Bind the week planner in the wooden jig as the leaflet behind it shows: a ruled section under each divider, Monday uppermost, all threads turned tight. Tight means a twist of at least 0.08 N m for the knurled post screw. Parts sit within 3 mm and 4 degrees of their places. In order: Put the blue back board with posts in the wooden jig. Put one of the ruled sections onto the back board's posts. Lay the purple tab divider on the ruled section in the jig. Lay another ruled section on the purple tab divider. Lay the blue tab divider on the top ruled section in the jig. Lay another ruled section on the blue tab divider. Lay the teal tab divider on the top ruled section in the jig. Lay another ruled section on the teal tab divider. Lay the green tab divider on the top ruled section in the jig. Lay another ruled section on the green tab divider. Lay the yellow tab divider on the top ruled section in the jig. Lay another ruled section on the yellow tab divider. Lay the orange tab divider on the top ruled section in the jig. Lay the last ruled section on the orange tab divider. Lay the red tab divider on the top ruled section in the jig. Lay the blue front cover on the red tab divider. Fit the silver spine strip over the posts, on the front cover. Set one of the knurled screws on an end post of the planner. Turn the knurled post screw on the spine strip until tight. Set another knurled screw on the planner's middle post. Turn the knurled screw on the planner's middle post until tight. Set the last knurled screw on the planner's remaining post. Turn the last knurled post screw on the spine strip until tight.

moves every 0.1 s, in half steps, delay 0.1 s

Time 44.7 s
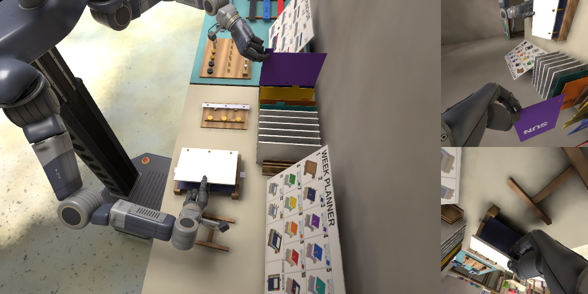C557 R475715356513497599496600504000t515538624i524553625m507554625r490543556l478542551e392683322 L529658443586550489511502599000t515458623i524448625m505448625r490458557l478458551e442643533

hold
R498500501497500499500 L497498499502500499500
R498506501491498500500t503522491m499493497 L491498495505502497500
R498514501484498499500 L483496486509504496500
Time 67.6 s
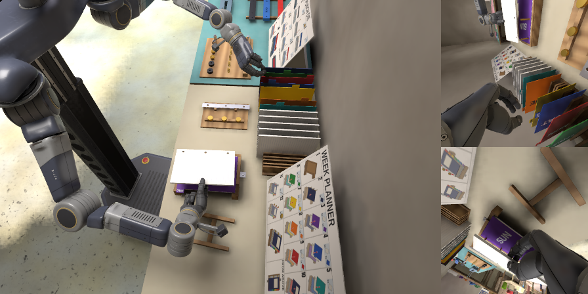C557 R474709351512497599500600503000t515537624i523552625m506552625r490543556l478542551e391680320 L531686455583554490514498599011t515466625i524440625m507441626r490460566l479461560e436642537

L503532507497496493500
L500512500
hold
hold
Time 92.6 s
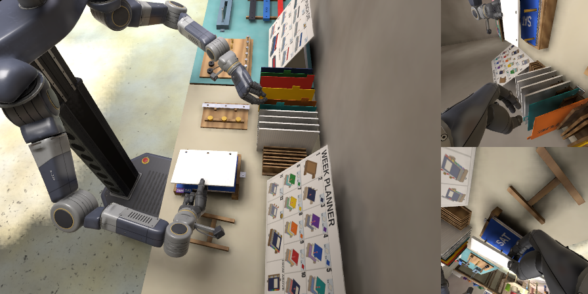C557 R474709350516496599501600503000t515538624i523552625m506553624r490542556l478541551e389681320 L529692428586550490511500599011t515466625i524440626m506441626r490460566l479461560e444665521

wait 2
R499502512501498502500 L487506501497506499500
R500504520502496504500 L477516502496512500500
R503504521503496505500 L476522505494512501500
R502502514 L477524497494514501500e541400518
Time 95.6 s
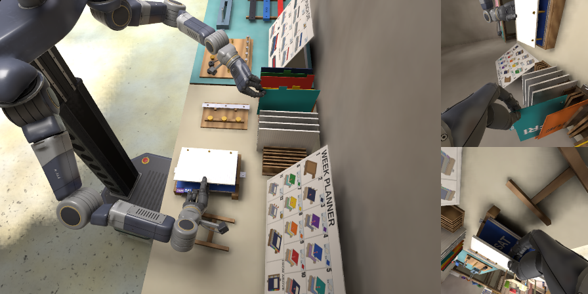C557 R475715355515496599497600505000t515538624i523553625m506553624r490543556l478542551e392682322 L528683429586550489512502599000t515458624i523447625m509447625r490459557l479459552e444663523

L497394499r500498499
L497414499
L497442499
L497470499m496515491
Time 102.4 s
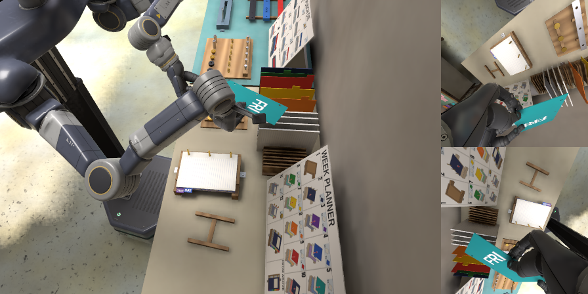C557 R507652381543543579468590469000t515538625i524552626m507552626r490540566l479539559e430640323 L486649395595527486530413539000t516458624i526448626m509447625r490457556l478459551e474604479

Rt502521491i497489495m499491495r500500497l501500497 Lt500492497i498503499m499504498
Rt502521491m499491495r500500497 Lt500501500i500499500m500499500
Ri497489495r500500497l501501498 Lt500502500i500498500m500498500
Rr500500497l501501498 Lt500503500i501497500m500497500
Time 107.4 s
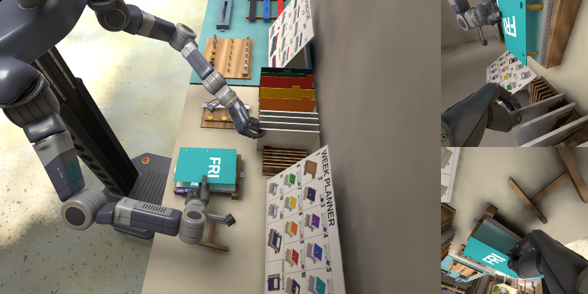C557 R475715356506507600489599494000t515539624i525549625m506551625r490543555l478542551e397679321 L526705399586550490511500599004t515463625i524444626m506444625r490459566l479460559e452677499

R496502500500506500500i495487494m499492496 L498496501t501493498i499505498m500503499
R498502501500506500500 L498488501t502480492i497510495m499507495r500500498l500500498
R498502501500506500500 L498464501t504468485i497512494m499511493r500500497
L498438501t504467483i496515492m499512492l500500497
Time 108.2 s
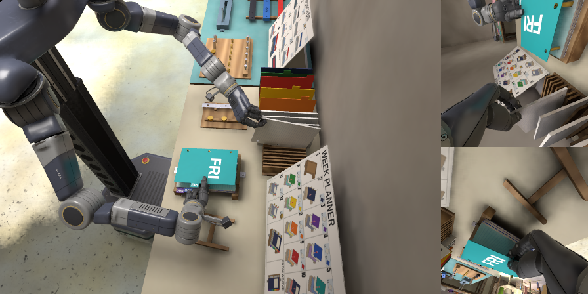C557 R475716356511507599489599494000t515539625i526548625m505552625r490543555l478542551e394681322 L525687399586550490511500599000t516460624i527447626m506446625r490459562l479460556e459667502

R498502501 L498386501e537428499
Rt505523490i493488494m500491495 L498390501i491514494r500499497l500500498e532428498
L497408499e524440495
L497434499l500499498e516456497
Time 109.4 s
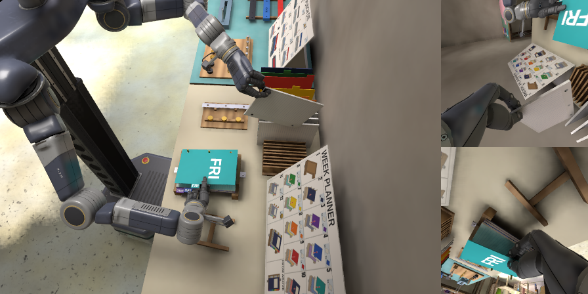C557 R475717356509509599491599492000t515539624i526547625m506551625r490543555l478542551e395681322 L525654399586550491511499599000t518460625i525447626m509446626r490457556l478458551e469645502

R498498505469500490500t500499500i501500500m500501500e484496490 L469498499519508485500
R498496505464500494500t500498500i501502501m500502500 L464496499521510484500
R497496503462500500500t500497500i501503500m500504500 L460496499523510483500
R499500498463500501500t500497499i500503499m500505500 L460498499525510482500
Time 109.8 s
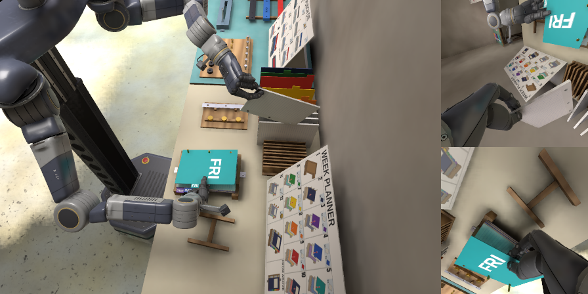C557 R475718356510529595496596471000t515536625i527549625m506553625r490543555l478542551e391681320 L519653398590542492516485597000t517460625i524447626m509446626r490457556l478458551e470642502

R498502490464500503500t500494499i500513499m500506500r500498504l501498503 L462498498525510482500
R496504482473500504500t500496500i498511500l500499503 L462498498522508481500i496515494m496515492
R495506476484500503500m500504500r500498507l500499504 L462496498522508481500
R493502466492500502500t500492500i498509500m500510500r500500504l500499502 L462496498525510482500
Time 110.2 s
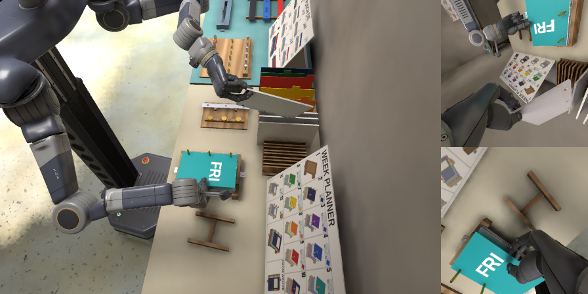C557 R475719354509552585494585448013t515531624i526560625m506559625r490541559l478541553e393678317 L511653398595531491520465592000t517460625i525447626m508446626r490457556l478458551e471636501

R494492463497502499500t500494500i499508500r500500502l500500502e496486486 L462496498525510482500
R502460471502506499500r500500502l501498503e502478481 L460498499522510481500
R510426482502508499500e513472481 L462498498522510481500
R516406501502512499500r500500502l501499503e524468485 L462498500525508482500
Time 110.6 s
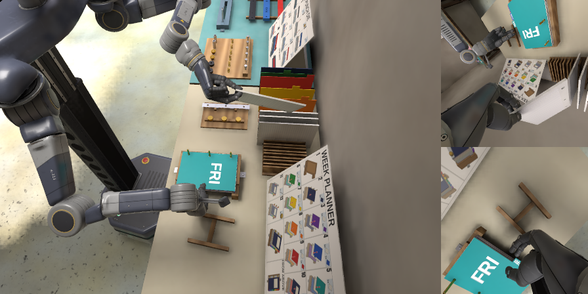C557 R474716347511555583493584446029t515525624i524569625m506569625r490541563l478540557e392675314 L503652397598519488520447582000t515460625i525447626m503446626r490457556l478458551e473630498

R521398517502514499500r500500502e534464487 L462496500525508482500
R525396526502516499500e539460489 L462496500522510481500
R527396530502516499500r500499501 L462498500522510481500
R528396531502516499500 L462498500525510482500
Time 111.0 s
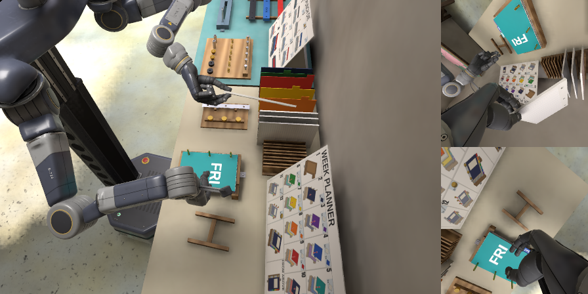C557 R480695349520554582488584448030t515524624i524569625m506569625r490541566l479539559e398667311 L496651396598508484517431570000t515460625i525446626m503446626r490457556l478458551e475623493

R528398533502516499500 L462496500523508483500
R529400535502518499500e549434493 L467496500519508485500i495516492m502515491
R530400537502518499500e546420490 L471498500517506485500e503472472
R531402539502516499500e549426502 L481498502511504491500
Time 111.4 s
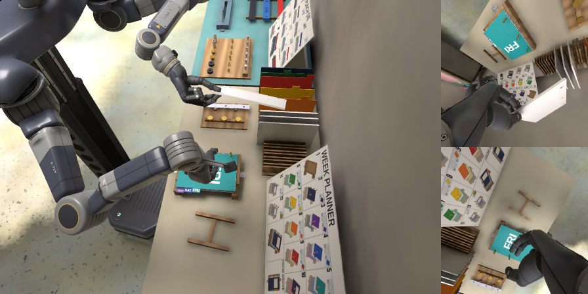C557 R487673355531553579481585450030t515524624i524569625m506569625r490540566l479539560e408656310 L488650395597499477512418556000t515461625i525447626m503447625r490457556l478458551e476617486

R533404542504516498500e551434514 L490498502505502496500
R535406548504516498500e547422516
R536412549502514499500e545422521
R530434546500510500500e541444527
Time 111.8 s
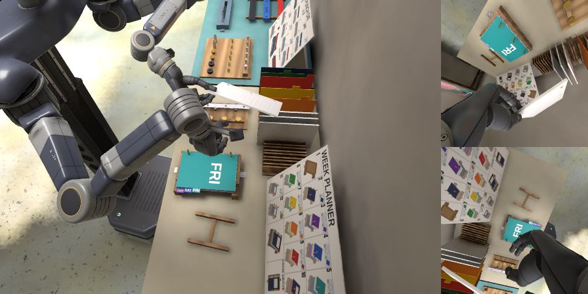C557 R495652364540552575476586454030t515524624i524569625m506569625r490540566l479539560e419639312 L486650395597496475510415551000t515462625i526448625m501448624r490457556l478458551e476614483

R524458537502508499500e535466528
R512480521
L497498499t499467484i493515493m503514491
hold
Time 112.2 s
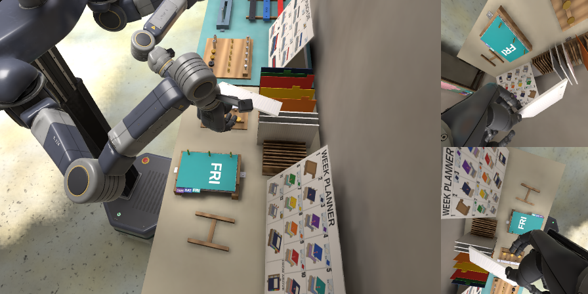C557 R501642372545552573473586456030t515524624i524569625m506569625r490540566l479539560e426630316 L486650396597496475510415552000t515462625i526448625m501448624r490457556l478458551e476614483

Lm502513492
Lm498508496
Li500516493m499510495
Lm502512494
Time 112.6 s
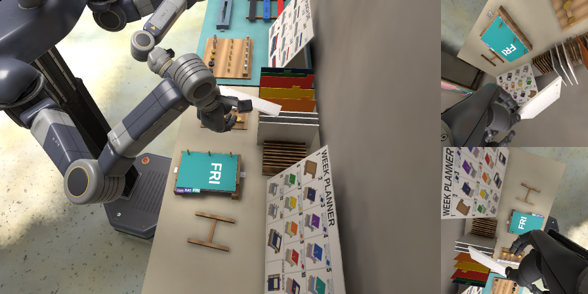C557 R500642371545551573473586457030t515524624i524569625m506569625r490540566l479539560e425630316 L486650395597496475510415551000t513462625i520446625m503448624r490457556l478458551e476614483

Lm501511494
Rt500495500i500505500m500505500
R500500504498498501500t500489500i500511500m500511500 Lt503467484m496510495
R505502506497494503500
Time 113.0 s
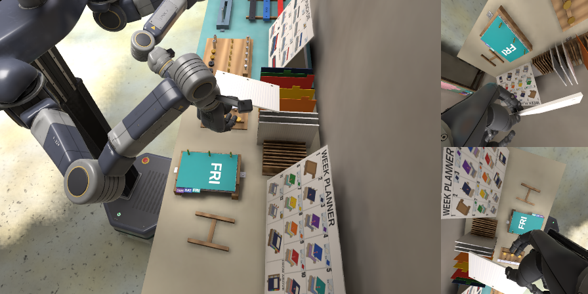C557 R500642371545551573473586457032t515523624i524570625m506570625r490540566l479539560e425630316 L486650395597496475510415552000t511462625i527451624m509446625r490457556l478458551e476614483

R510504513499490507500 Lt506467484m497512495
R515508519498486510500 Lm498514493
R518510520496484511500
R518510520496484511500
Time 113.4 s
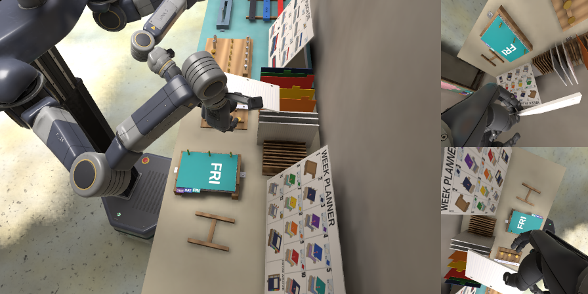C557 R503644374537554576472584454051t515514624i524580625m506580625r490540566l479539560e429629320 L486650395597496475510415552000t511461624i527451624m506445625r490457556l478458551e476614483

R515510524498486510500 Lt508467484i492513493m502516491
R514512525499488507500
R512516525500494504500 Lt509466484i492514493m502517491
R507518525499498503500
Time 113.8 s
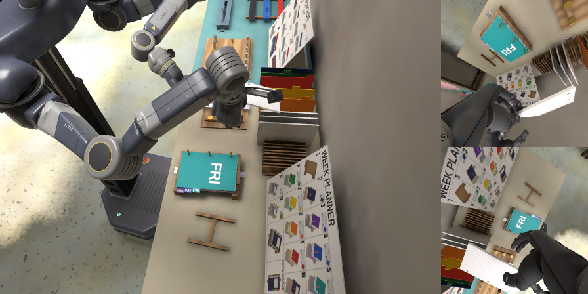C557 R506646379524558578471581449052t515513624i524580625m506580625r490540566l479539560e435626328 L486650395597496475510415552000t511463625i527451624m502446625r490457556l478458551e476614483

R505516524 Li492515492m501514492
R502512519 Li495515493m498510495
R499506512
R498502505 Lm500511494
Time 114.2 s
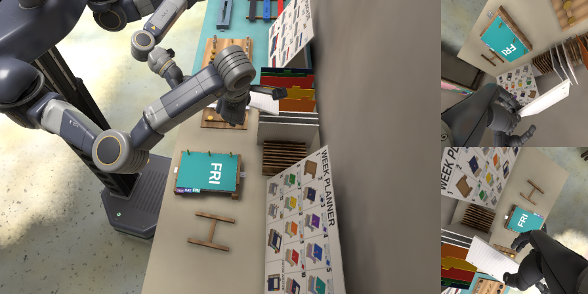C557 R508650383523558578471580448052t515513624i524580625m506580625r490540566l479539560e438627332 L486650395597496475510415552000t513462625i523449625m505448625r490457556l478458551e476614483

Lt508465483i498515493
hold
hold
Rt500506500i500495500m500495500 Lt505467483m499510494
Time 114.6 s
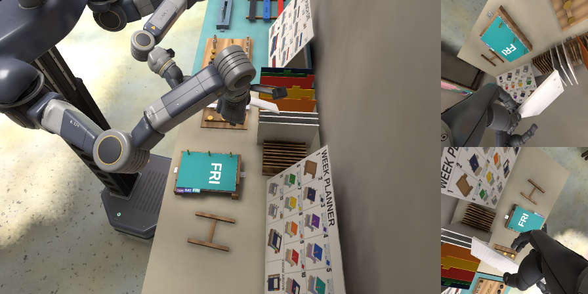C557 R508650384523558578471581448052t515513624i524580625m506580625r490540566l479539560e438628332 L486650395597496475510415552000t515461625i518446626m507448625r490457556l478458551e476614483

R496500502501498502500
R497502503503498503500m500495500
R500504504504498505500t500504500i500496500m500495500
R500506504505496506500t500504500i500496500m500495500 Lt503468484
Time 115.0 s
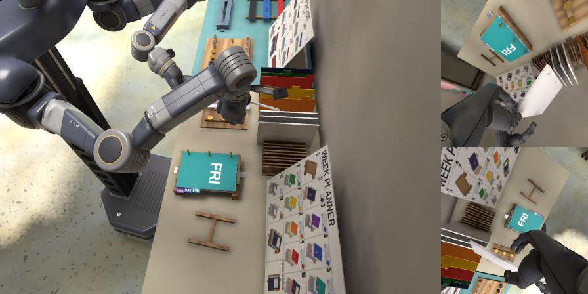C557 R508651384521558579470581449042t515519624i524575625m506575625r490540566l479539560e438628332 L486650395597496475510415552000t516460625i518445626m507447625r490457556l478458551e476614483

R501506506507496506500t500504500i500496500m500495500
R498504505506496504500t500504500i500496500m500495500
R497504503504498505500t500504500i500496500m500495500
Rt500504500m500495500 Lt502468484
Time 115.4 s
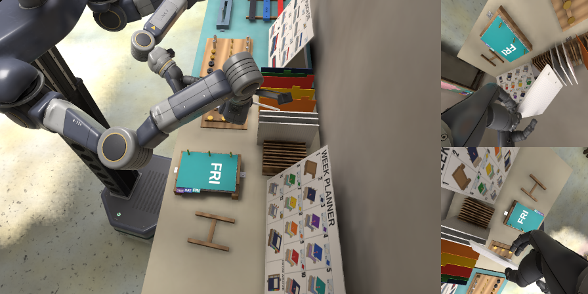C557 R509652385517555582468582452031t515523624i524570625m506569625r490540566l479539560e439628335 L486650395597496475510415552000t516460625i518445626m507447625r490457556l478458551e476614483

R498500501t500505500i500496500m500495500
Rt500505500m500495500
Rt500505500i500496500m500495500
Rt500504500i500496500m500495500 Lt501468484i502518492
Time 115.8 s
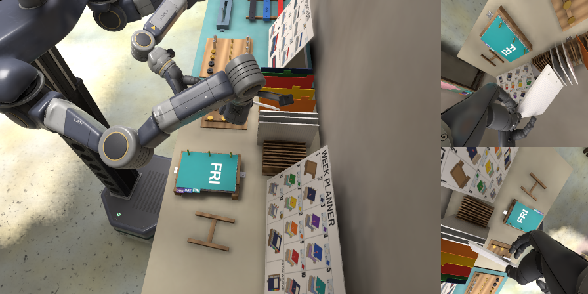C557 R509653386516554582467582452020t515529624i524566625m506562625r490540566l479539560e440628335 L486650395597496475510415552000t516460625i518445626m507447625r490457556l478458551e476614483

Rt500505500m500495500
Rt500505500i500496500m500495500
R496498502t500505500i500496500m500495500 Li493514494m497513493
Rt500505500i500496500m500495500
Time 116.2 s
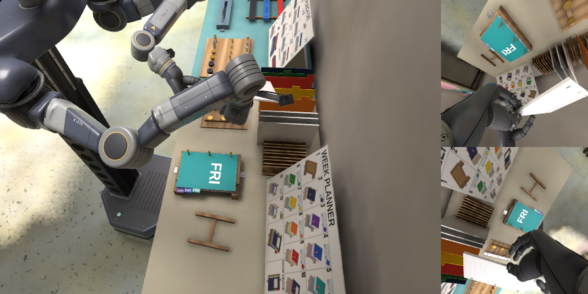C557 R509653386516554582467582452009t515534625i524562625m506556625r490540566l479539560e440628335 L486650395597496475510415552000t515461625i528449625m508445625r490457556l478458551e476614483

R496498502500498500500t500505500i500496500m500496500
Rt500505500i500496500
Rt500505500i500496500
Ri499496501
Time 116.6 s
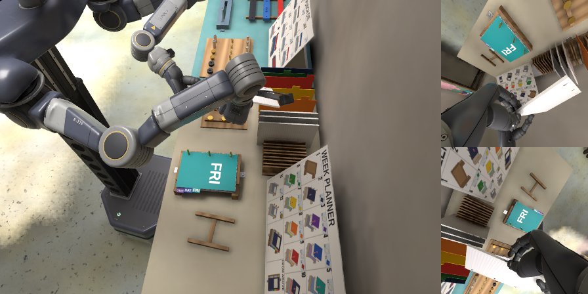C557 R509652386515554583468582452000t515540625i524556625m506551625r490540566l479539560e440628336 L486650395597496475510415552000t514460625i527447626m506445625r490457556l478458551e476614483

Ri499496500 Lt503468484i493515493m499514493
Rt500504498i499499499m500498499
Rt500505498i500499499m500497499r500501498l500501498
Rt501512496i499496498m499494497r500500497 Li498518492m502513492
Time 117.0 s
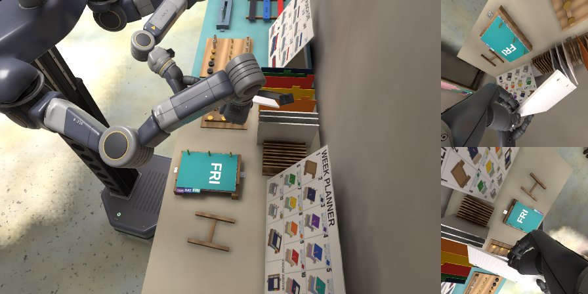C557 R509652386515554583468582452000t515542625i523553625m507551626r490540566l479539560e440628336 L486650395597496475510415552000t514460625i522445626m503447625r490457556l478458551e476614483

Rm499493497r500500497l500500497
Rt500510496r500500497l501500498
Rr500500497l501501498
R496500502t501510496r500500497l501501498
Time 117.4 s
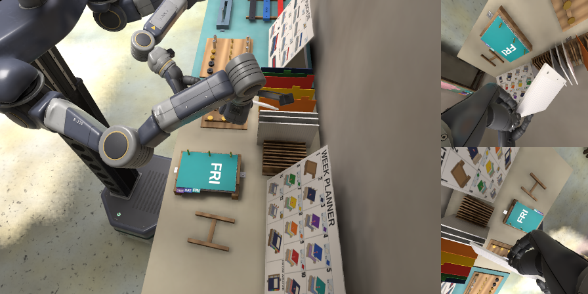C557 R509652386515554583468582452000t515544624i523552625m506551626r490540562l479539556e440628335 L486650395597496475510415552000t514460625i519444626m501449624r490457556l478458551e476614483

Rt501511496r500500497l500500498
Rl500500498 Lt502468484i500520492m504512494
Rt501512496r500501497l500500498
Rm499493497l500501498
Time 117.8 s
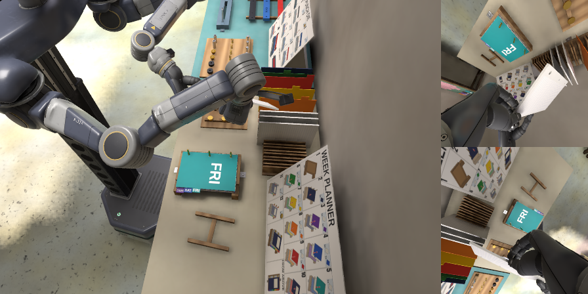C557 R509653386515554583468582452000t515543624i523552625m506550626r490540559l479540553e440628335 L486650395597496475510415552000t516461625i525445626m501449624r490457556l478458551e476614483

Rt501513495i499495498m499494496l500501498
Rt501516494i499494498m499493496r499501499 Lt499466483i492514493m504512493
Rt501518493i498493497m500492495l500501499
Rt502519492i498492497m500491495r500501499 Lt499482494i496508497m503508496
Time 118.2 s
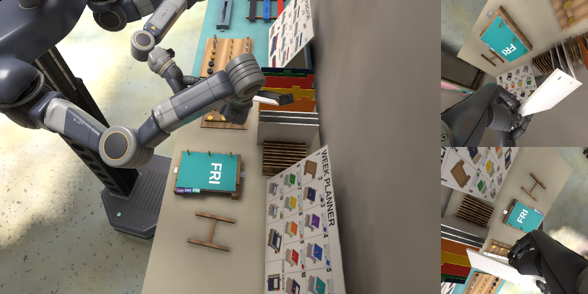C557 R509653386515554583467582452000t516546624i524553625m505550625r490542557l478541551e440628335 L486650395597496475510415552000t516462625i526448626m501449624r490457556l478458551e476614483

Rt502519491i498491496r500502499 Lt500501500i503502499m500500501
Rt501517492i498492496m499492495 L496498502t500502500i502501499m499498500
Rt500509496i498495498m499495497r500501498l500501498 Lt499502499i502499499m499496500
Rt500501499i499499500m499499500r500501498 Lt499502499i501498499m498495500
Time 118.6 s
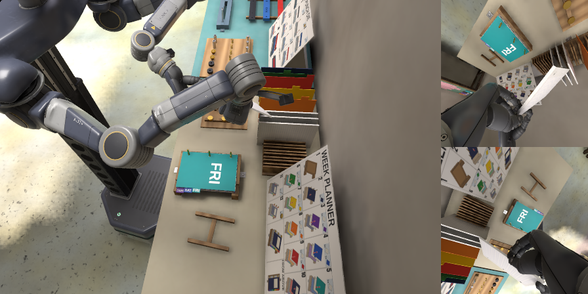C557 R509653386515554583467582452000t516546624i524553625m506549625r490543556l478542551e440628335 L486650395597496475510415552005t517467626i528445626m501448624r490457556l478458551e476614483

Rt500501499i500499500m499500500r500500501l500499501 Lt499503499i500493500m499491501r500501502l500501501
Rr500499503l501498503 Lt498501499i497493500m502494501r500503503l500500503
Rr500498504l501498504 Lt498500499i495495500m504496501r500502506l500501504
Rr500499503l501499503 Lt499499499i497499499m504498500r500501504l501503504
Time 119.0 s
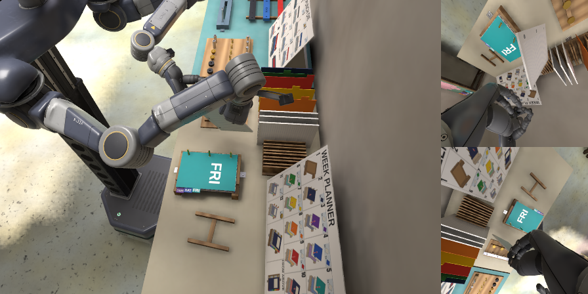C557 R509653386515554583468582452000t516544624i524554625m505550625r490543557l478541552e440628335 L486650396597496475510415552016t516470625i527437626m502440625r490459558l478459553e476614483

Rr500499502 Lt499498500i498501500m503499500l501502505
L492500502t500499500m502499500r500500502
R497500499r500500501l500500501 L484500503t500499500i499501500r500500502
R494502487 L473500508r500500502l500500502
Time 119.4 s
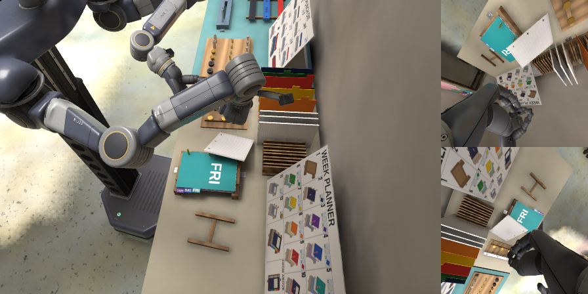C557 R509653386515554583468582452000t516544624i524554625m505550625r490541560l479540554e440628335 L485650396597496475510415551015t515468624i524438626m506439625r490460563l479461558e476614483

R489504467502500499500m500499499e487502477 L458500515499498503500r500500502
R480510441505500497500e473514455 L463500526494496507500r500500502
R469518418510498493500t499504499i499498499m501498499e458532438 L487498539489494514500r500500502
R460532408514498491500e443548429 L517498552486492522500
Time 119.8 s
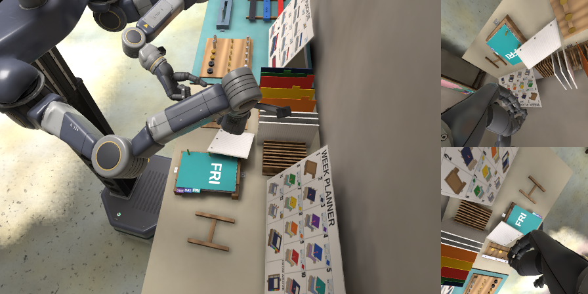C557 R506655377516552584469583454000t516544624i524554625m505550625r490542560l478540555e437630330 L478650400597499477512417554014t515468624i524438625m506438625r490460565l478461560e476615482

R453544412519498489500e432560430 L538500559484488527500
R445556419524496489500t500503499 L548504566479486527500
R441564428525494486500m499498500 L553504568477486526500
R438572438526494486500 L554508570478486528500t500498500m500501500
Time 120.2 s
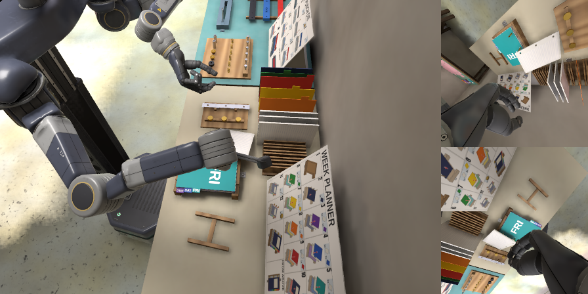C557 R496665358518537591477592467000t516544624i524554625m506550625r490542560l478540555e421643315 L487652413598516485522429566014t515468624i524438625m506438625r490460566l478461560e470620505

R437578445528496485500 L556512569478486528500t501492498i499503499m500504499r500500498l501500498
R438584456528496485500m500499499 L557514571477486526500t500498500i500501500m500501500r500500499l501500500
R441592468528494485500e425578510 L558518573478486523500t501492497i499504499m500504498r500500498l500500498
R449598484526494486500e439568519 L558522574478486523500t500501500i500499500m501500500r500500501l500500501
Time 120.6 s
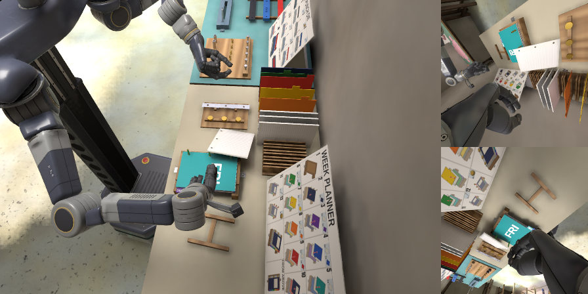C557 R482681347517515597489599487000t516544624i524554625m505550625r490542560l478540555e403663311 L500655429594533490527447580008t516464624i523440625m506441625r490460565l479461559e453631526

R457600502523496487500 L561528575476484524500t500495498i500502499m500503499r500500499l500500499
R468592517516498491500 L561532575476484524500t500492498i500503499m500504499r500500497l501500497
R482580524509498496500 L562536577475484522500t501491497i499504499m499505498r500500497l501500497
R492558521 L562542577474484521500r500500497l501499497e464546508
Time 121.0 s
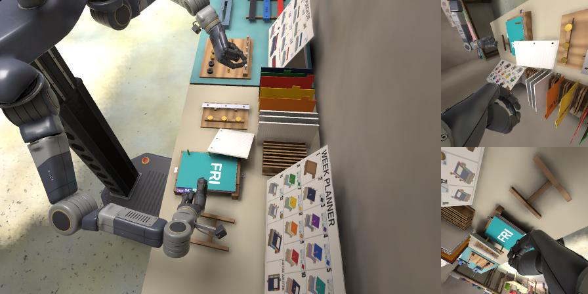C557 R474701348516498599498600503000t516544624i524554625m506550625r490542560l478540555e391678317 L513662445587549493525467591000t516456621i523443624m506445623r490460563l479461557e439640535

R496534515500500500500 L559548576475486518500t499511504i501497502m500495502r500500502l500500503e471548500
R498514505 L556554573477486513500r500500502l500500503e473556495
R498504501 L551562569477486508500
L545570561478488501500r500500502l500500501
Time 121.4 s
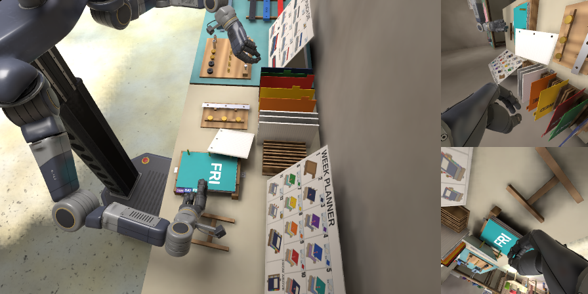C557 R474708351515497599498600503000t516544624i524554625m506550625r490542560l478540555e390681320 L526674461581557493518488598008t515464624i524441625m506441625r490460564l479461559e432651536

L535578548481492493500t500501500l500500501
L522572534488494488500r500500502e471572470
L511552519494496487500e478550475
L503530507498498492500e487530482
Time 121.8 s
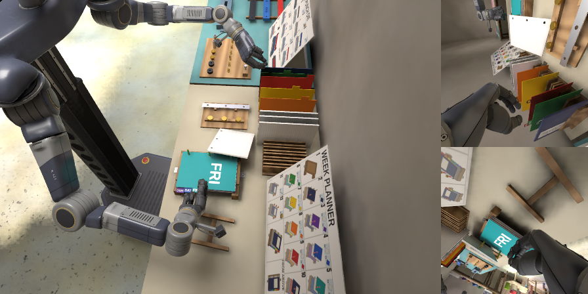C557 R474708351515497599498600503000t516544624i524554625m506550625r490542560l478540555e390681320 L533689471585552490512499599010t515466625i524441626m506441625r490460566l479461560e425668530

L498510501498500496500e496512491
hold
hold
hold
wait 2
